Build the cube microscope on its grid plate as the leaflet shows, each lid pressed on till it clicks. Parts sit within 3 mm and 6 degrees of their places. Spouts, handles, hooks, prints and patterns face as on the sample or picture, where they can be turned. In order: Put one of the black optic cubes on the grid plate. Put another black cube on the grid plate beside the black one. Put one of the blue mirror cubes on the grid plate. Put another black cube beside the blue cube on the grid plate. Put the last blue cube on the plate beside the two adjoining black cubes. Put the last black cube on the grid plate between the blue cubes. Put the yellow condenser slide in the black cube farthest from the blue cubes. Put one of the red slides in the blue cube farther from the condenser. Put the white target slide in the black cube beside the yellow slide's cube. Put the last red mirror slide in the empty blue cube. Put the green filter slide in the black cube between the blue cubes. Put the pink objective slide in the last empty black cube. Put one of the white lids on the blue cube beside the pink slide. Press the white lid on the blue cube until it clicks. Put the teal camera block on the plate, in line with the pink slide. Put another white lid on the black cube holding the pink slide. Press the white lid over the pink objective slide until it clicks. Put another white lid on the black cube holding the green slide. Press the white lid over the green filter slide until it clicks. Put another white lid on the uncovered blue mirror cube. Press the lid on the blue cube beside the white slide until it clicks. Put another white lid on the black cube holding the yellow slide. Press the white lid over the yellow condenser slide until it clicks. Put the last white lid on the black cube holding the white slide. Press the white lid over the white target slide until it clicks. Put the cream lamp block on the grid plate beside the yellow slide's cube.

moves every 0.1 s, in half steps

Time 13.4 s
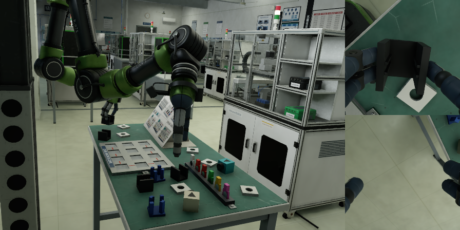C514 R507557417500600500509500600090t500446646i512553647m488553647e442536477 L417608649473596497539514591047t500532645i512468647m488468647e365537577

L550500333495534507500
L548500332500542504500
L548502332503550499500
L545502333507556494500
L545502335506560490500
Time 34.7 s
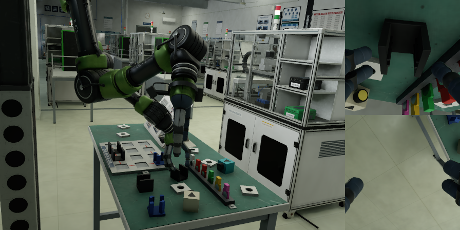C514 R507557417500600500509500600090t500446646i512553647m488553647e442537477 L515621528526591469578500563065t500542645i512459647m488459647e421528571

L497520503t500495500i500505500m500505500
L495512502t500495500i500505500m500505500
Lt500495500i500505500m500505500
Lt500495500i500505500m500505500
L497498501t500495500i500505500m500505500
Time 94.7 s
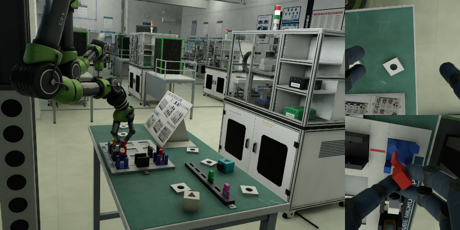C514 R454604541498600494419495441003t500488644i512512646m488504645e407532456 L394568687500600500480500598085t500552646i512450647m488450647e380540589

R498506499
hold
hold
hold
R499502497504500501500
R499506497506502502500
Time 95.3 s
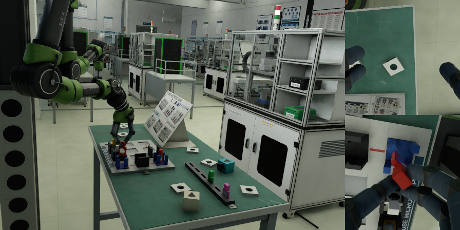C514 R454605541497600495419495441003t500488644i512512646m488504645e406532456 L394568687500600500480500598085t500552646i512450647m488450647e380540589

R499508497
R498508499
R498512499
R498514499
hold
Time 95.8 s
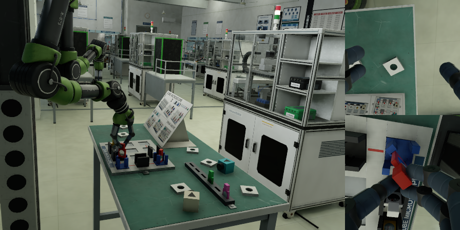C514 R454607541496600497419495442003t500488644i512512646m488504645e406532456 L394568687500600500480500598085t500552646i512450647m488450647e380540589

R500506500
hold
hold
hold
R499510497500498500500
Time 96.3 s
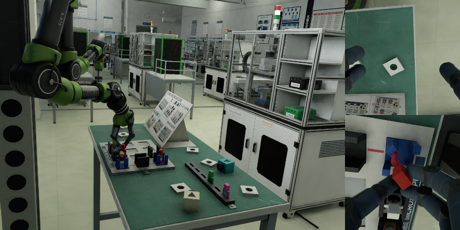C514 R454608541497600497419495442003t500488644i512512646m488504645e406532456 L394568687500600500480500598085t500552646i512450647m488450647e380540589

R499520497
R499534497
R500540500
R500540500t500503500i500494498
R498534499
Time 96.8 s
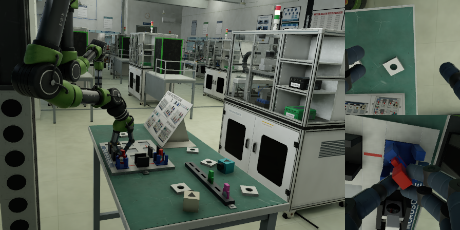C514 R454615541497600497419495441003t500488645i512512646m488504645e406532457 L394568687500600500480500598085t500552646i512450647m488450647e380540589

R498522499
hold
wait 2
Ri500495498
R501498498t500501500i500498500
Rt500499500i500501500m500501500
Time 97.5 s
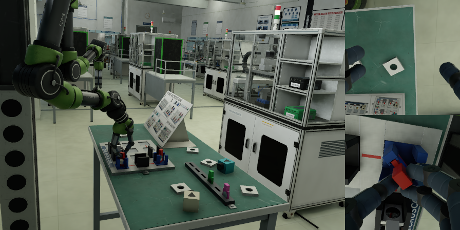C514 R454617541497600497419495441003t500488645i512512647m488504645e407533458 L394568687500600500480500598085t500552646i512450647m488450647e380540589

Rt500498500i500502500m500503500
Rt500496500i500503500m500504500
R498496499t500495500i500504500m500505500
R498478499t500488500i500512500m500516501
R501454498t500489500i500510500m500517502
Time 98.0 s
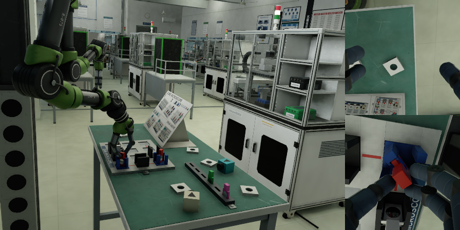C514 R454616541496600497419495441015t500482645i512518647m488511645e407533458 L394568687500600500480500598085t500552646i512450647m488450647e380540589

R508422497502506501500
R520400493500512500500
R542388487500518500500m500503500
R566386481500522500500m500502500
R592398474501526498500
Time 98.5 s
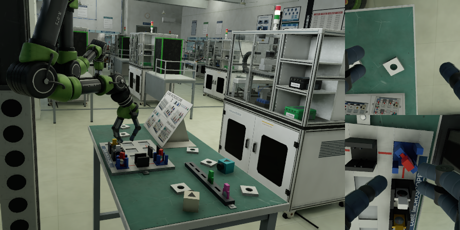C514 R460597539496600498415496448034t500474645i512525647m488525646e402532458 L394568687500600500480500598085t500552646i512450647m488450647e380540589

R611412469501528498500
R624432464501530498500
R633446463501532498500
R639460461499534497500
R641470460499536497500
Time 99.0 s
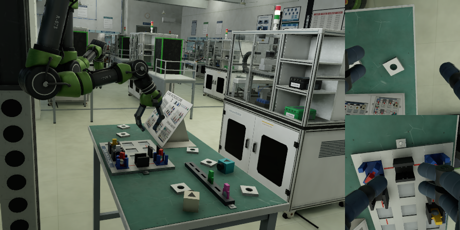C514 R484583533496600500406497467034t500474645i512525647m488525646e402536475 L394568687500600500480500598085t500552646i512450647m488450647e380540589

R642478458500536496500
R644484458500536496500
R644488458500534496500
R644492458499534497500
R644496458499532497500
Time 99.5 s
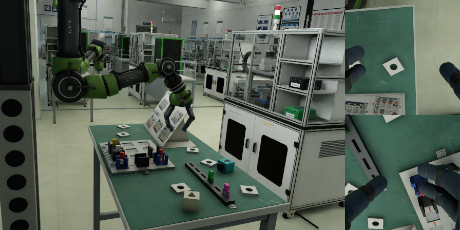C514 R513580525498600500400498491034t500474645i512525647m488525646e419540489 L394568687500600500480500598085t500552646i512450647m488450647e380540589

R641498460499530497500
R633498463499526497500
R620498464499520497500
R600496471499516497500
R577496475499510497500
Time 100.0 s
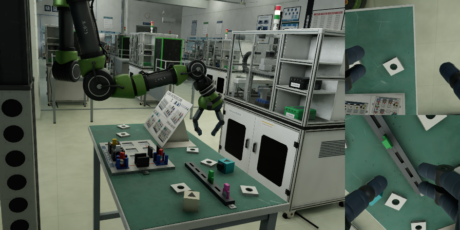C514 R540580518498600500400498509034t500474645i512525647m488525646e441538496 L394568687500600500480500598085t500552646i512450647m488450647e380540589

R549498485499506497500
hold
hold
hold
R498498499
hold
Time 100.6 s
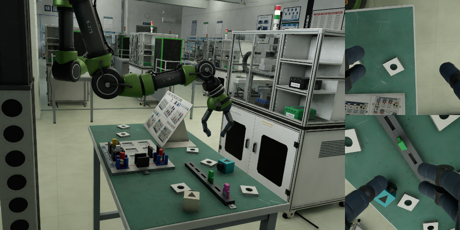C514 R546580516499600500401500511034t500474645i512525647m488525646e446536497 L394568687500600500479500598085t500552646i512450647m488450647e380540589

hold
L498500499
R498506499e500508500 L498506499e501508503
R498518499e500520500 L498518499e501520503
R496536499e500536500 L498536499e499536502
R498552499e498548499 L498552499e500548500
R499564497e498554499 L499564497e499554497
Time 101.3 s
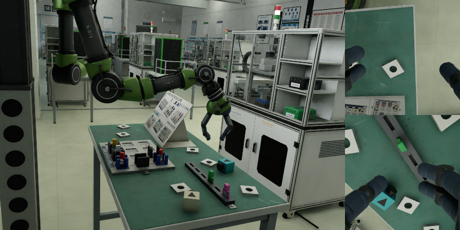C514 R546585516499600500401500511034t500474645i512525647m488525646e446541497 L394573687500600500480500598085t500552646i512450647m488450647e380544589

R499566497e500556500 L499566497e499556497
R499560497e500556500 L499560497e500556500
R498554499e500556500 L496556499e500556500
R498552499e500556500 L496554499e499556502
R498554499e500556500 L498556499e499556502
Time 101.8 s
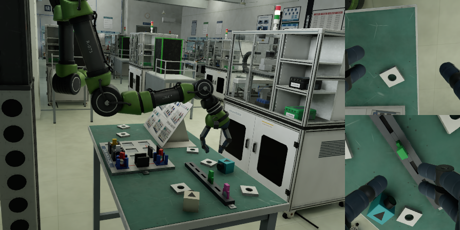C514 R546597516499600500401500511034t500474645i512525647m488525646e446552496 L394586687500600500480500598085t500552646i512450647m488450647e380555588

R498556499e500556500 L499556497e499556502
R498554499e500556500 L499554497e499556502
R498554499e500556500 L499554497e499556502
R498550499e502556501 L498550499e501556503
R498542499e502556501 L498542499e501556507
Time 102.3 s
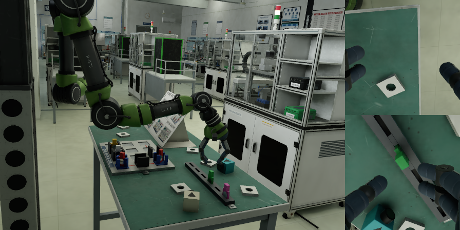C514 R546609516499600500401500511034t500474645i512525647m488525646e446564497 L394597687500600500480500598085t500552646i512450647m488450647e380567588

R498528499e502542501 L498526499e501542507
hold
hold
R499500497
hold
hold
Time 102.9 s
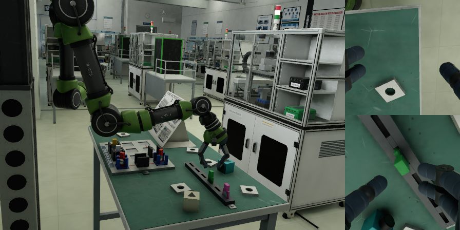C514 R546612516500600500401500511034t500474645i512525647m488525646e446569497 L394601687500600500480500598085t500552646i512450647m488450647e380572589

hold
R500512500501502498500t500505500i500494500m500496500
R500524500
R498534499t500505500i500494500m500496500 L498500499
R498536499t500505500i500494500m500496500
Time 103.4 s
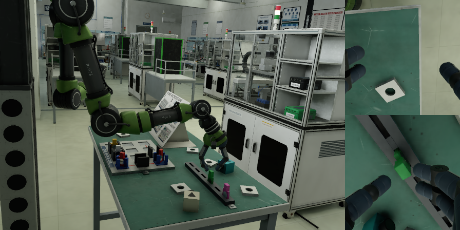C514 R546616516500600500401500512024t500479645i512520647m488521646e446569496 L394601687500600500480500598085t500552646i512450647m488450647e380572589

R498530499t500505500i500494500m500496500
R498524499t500505500i500494500m500496500
Rt500505500i500494500m500496500
Rt500505500i500494499m500496500
Rt500505500i500494499m500496500
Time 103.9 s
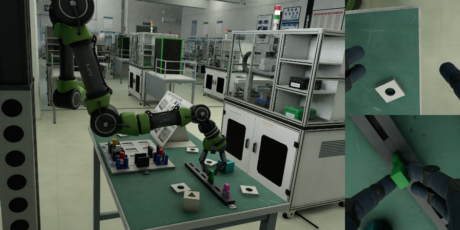C514 R546620516500600500401500512011t500486646i512512647m488516646e445569496 L394601687500600500480500598085t500552646i512450647m488450647e380572589

Rt500501500i500499500m500496500
Rt500499500m500496500
R499500497m500495500
Rm500495500
Rm500495500
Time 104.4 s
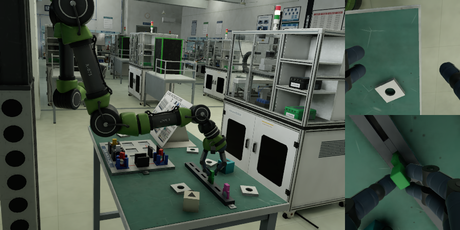C514 R546620516500600500401500512008t500485646i512512647m488509646e445569496 L394601687500600500480500598085t500552646i512450647m488450647e380572589

Rm500495500
Rm500495500
Rt500504498i500496498m500499499
Rt500506498i500494498m500499499
Rt500506498
